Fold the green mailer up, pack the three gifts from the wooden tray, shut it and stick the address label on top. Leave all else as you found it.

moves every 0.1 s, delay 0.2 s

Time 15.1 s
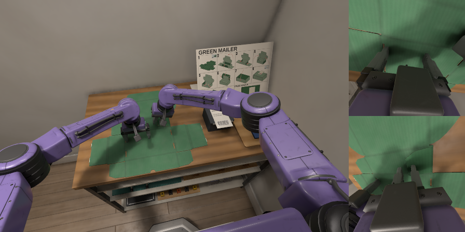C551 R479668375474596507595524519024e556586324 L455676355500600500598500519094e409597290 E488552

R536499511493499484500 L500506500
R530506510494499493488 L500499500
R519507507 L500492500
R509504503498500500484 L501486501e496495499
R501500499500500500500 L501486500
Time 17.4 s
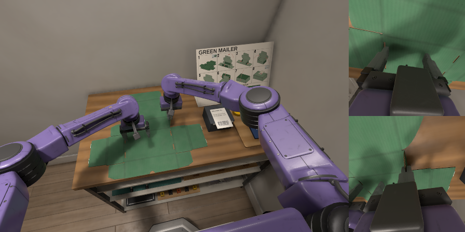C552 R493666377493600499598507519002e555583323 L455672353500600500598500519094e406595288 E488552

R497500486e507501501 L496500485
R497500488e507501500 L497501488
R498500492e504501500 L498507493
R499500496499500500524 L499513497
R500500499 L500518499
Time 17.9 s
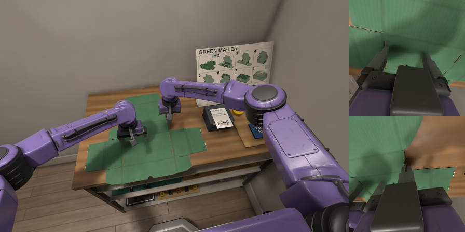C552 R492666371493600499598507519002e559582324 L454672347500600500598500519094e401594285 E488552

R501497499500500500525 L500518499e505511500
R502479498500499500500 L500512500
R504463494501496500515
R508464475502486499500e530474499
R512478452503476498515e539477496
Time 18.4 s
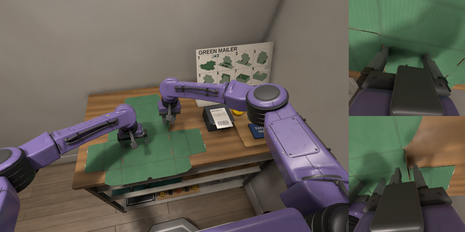C551 R492662371493600499598507520048e561578325 L453676347500600501598500519094e402596286 E488552

R514492435504468497500e540485494
R513497432504465497510e534488493
R506502438504462497500e522495495
R499505447503459497506e509502498
R491510457502457497500e497506501
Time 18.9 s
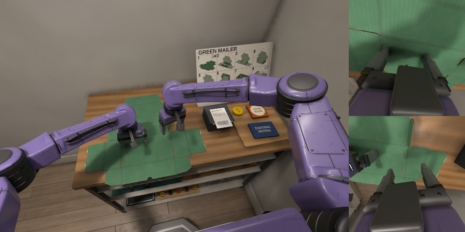C551 R497653347495600504582502557075e576571323 L453676347500600501598500519094e402596286 E488552

R487512465501456497507e488509503
R484513470501457496500e484510504
R483513473501457496507e481511505
R481516472503458496500e478512504
R480519474507461497500e475513503
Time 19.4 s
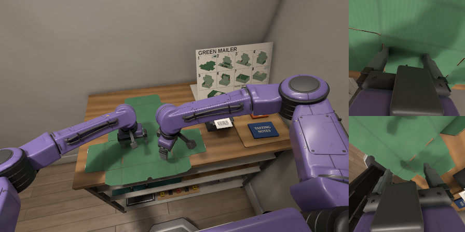C551 R493657329498600505529496596094e572575324 L453677347500600500598500519094e402596286 E488552

R480528477515472498500e471514503
R481534483522483501500e469516502
R487537490518493503500e474519500
R493531496510498502500e485518499
R498520501
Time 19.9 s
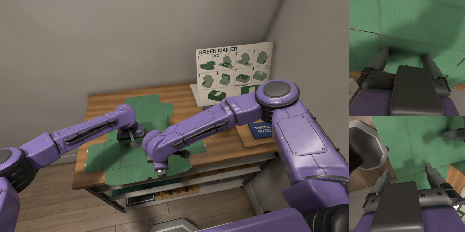C551 R484668318496597524482476595094e560581325 L453676347500600501598500519094e402596286 E488552

hold
hold
hold
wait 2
R500502503
R500502505
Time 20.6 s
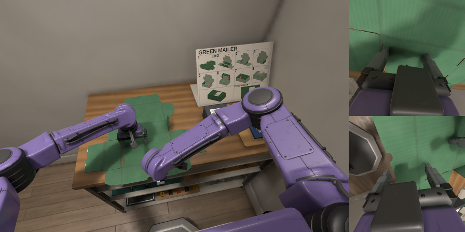C551 R483674317495596529482471594094e558584325 L453676347500600500598500519094e402596286 E488552

hold
hold
hold
R498501508500500501500
R498502514
R498502514
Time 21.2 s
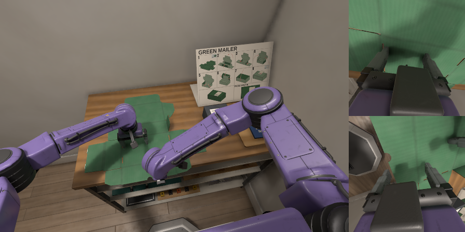C551 R483675318494596529482471594094e558584325 L453676347500600500598500519094e402596286 E488552

R499500508499500500500
R498495508498500499500
R498489509495500499500
R498485510493500499500
R498484512493501499500e506494500
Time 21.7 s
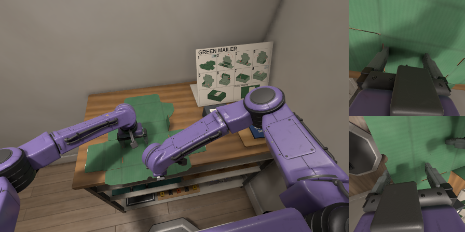C551 R483673320495597525481475595094e559583325 L453676347500600501598500520094e402596286 E488552

R498485512492501499500
R499485515491501499500
R502484521492500499500
R505482527494500499500
R508481532500501500500
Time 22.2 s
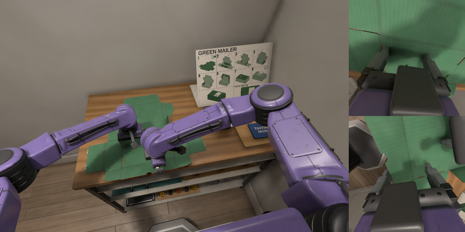C551 R483667324497599511481489598094e562581325 L454677348500600501598500520093e402597286 E488552

R509482535505501501500e515492499
R506487537507500501500
R502494540506500500500
R498502540506500500500
R495509539506500501500e495509500
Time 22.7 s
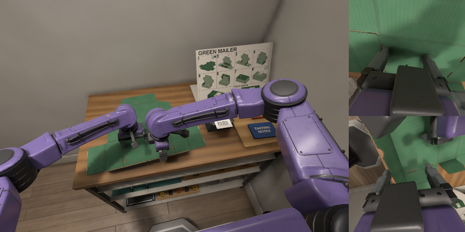C551 R486660338496599514481486597094e566578325 L453677348500600501598500520093e402597286 E488552

R495515534507500501500
R495520528507500501500
R496523521506500500500
R497525515504500500500
R499526509
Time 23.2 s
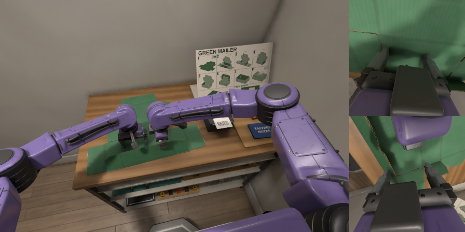C551 R484665351495597522482478596094e563582325 L453677347500600501598500520093e402597286 E488552

R500528506e495516499
R500528505
hold
hold
hold
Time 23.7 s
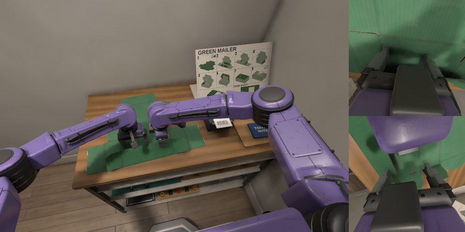C551 R483667354494598521481479596092e562583325 L453676348500600501598500520093e402596287 E488552

hold
hold
hold
hold
hold
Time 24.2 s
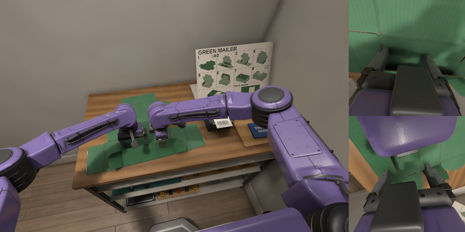C551 R483669354494598521482478596092e562584325 L453676348500600501598500520093e402596287 E488552

hold
R501513499
R501514499
R501515499
hold
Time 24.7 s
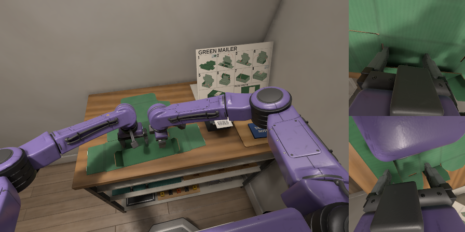C551 R483669354494597523482477596092e562584325 L453676348500600501598500520093e402596287 E488552

R501515499
hold
hold
R502500499501496499500
R503487497500492499500
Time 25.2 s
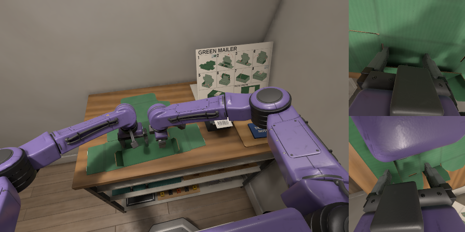C551 R483670354494597522482477596092e561584325 L453676348500600501598500520093e402596287 E488552

R506478487497492498500e514487500
R509474478494495497500
R512477468493498497500
R515480466493500498481
R523480469e527485496
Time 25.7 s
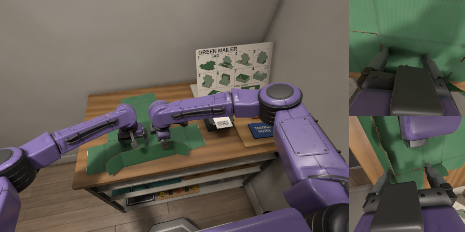C551 R486661346495599516474483595094e567579324 L453677347500600501598500520093e402596286 E488552

R532479475499500500460e536485492
R536486474504500502463e542489489
R535497469508500504460e545496486
R533506464510500506462e543505484
R529508465510500506500
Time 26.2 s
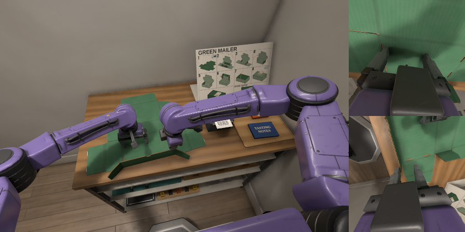C551 R499654332493598518475481595009e583573321 L453677347500600501598500520093e402596286 E488552

R520506476506500504500
R509503489503500502500
hold
hold
hold
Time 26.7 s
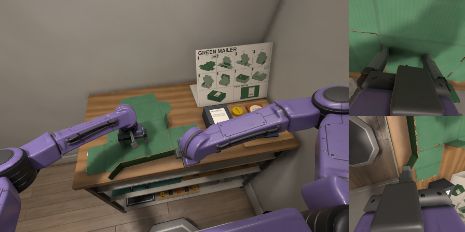C551 R508656322486595527476470592000e594576316 L453677347500600501598500520093e402597286 E488552

hold
hold
hold
R498501501
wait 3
R484502509496500497537
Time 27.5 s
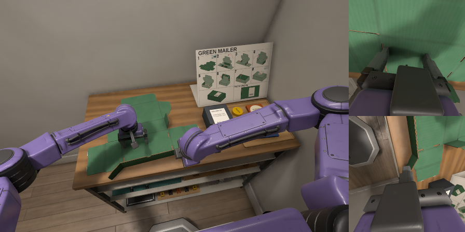C551 R507656322487595527476470592000e593575316 L454677347500600501598500520093e402597286 E488552

R469502517492500495540
R456502523489500493540e447497521
R455502523488500494540e450503517
R461507521490500495540
R470511521493500496516
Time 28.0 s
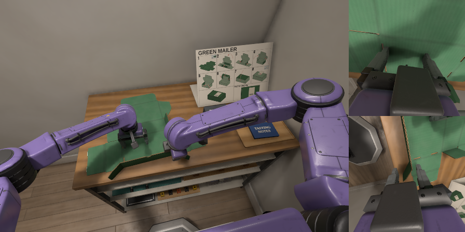C552 R495656328494598516474483595078e578574322 L454677347500600501598500520093e402596286 E488552

R482513523498499498500
R492510527502499500500
R497505532504500501500e499507500
R498502535504500502500
R495504536505500502500
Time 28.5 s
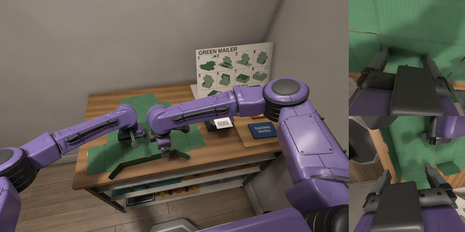C551 R487660339497599513473487595094e567577324 L454677347500600501598500520093e402596286 E488552

R492508536506500502500
R492515531506500501500
R493519526506500501500e490513500
R495522519505500501500e493516499
R496523514
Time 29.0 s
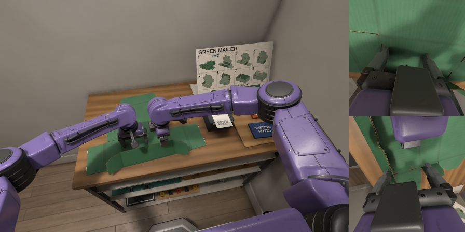C551 R484663353495598520474479594094e563580325 L454676347500600501598500520093e402596286 E488552

R498524509
R499525506
R499521504
hold
R500516502
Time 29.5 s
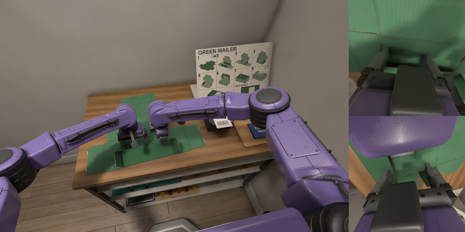C551 R483669357494598521474478594093e561585325 L453676348500600501598500520093e402597287 E488552

hold
hold
R500517502
R500519502
R500520502
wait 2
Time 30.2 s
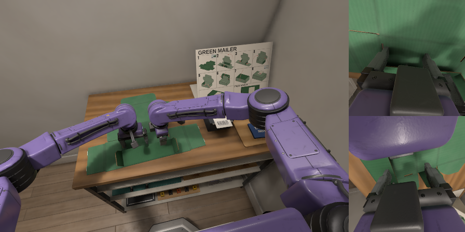C551 R483669357495598520474479594092e560585325 L453676348500600501598500520093e402597287 E488552

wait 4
R500512499
R501498492e510497500
R504487483501500501500e513490501
R506478473497500499500e517486500
R509475468494500498500
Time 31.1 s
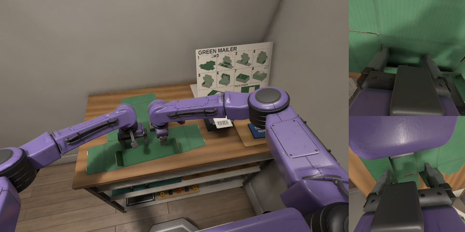C551 R483668355495598521474479594093e563583324 L454676347500600501598500520093e402596286 E488552

R511478463492500498500
R518479465494500499483
R528477471e533481494
R535480474501500501462e541485491
R537490471505500503500e547494487
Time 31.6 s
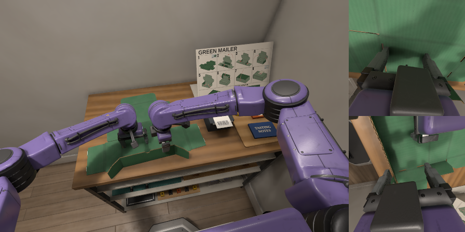C552 R489658340496599513474486595077e572575324 L454676347500600501598500520093e402596286 E488552

R535501466508500505460
R534507463510501506461
R526505469509501506500
R514504481
R504502494
